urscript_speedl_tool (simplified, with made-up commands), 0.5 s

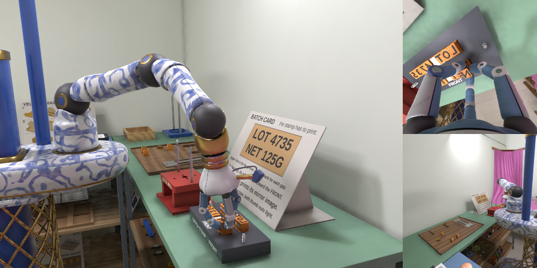R 46 357 752, 14 99 8, -68 15 -72, 14, tips 0 -18 147, 7 4 142, -16 10 147. Base. Camera 422, -1 18 98, 100 3 0

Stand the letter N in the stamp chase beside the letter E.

speedl(in_tool([-0.001, 0.001, 0.013, -0.14, -0.07, 0.01]), a=5)
rq_move(254)
set_thumb([0.002, 0.000, -0.002])
set_index([0.002, 0.004, 0.001])
set_middle([0.000, 0.000, 0.000])
set_base([0.000, 0.000, 0.000])
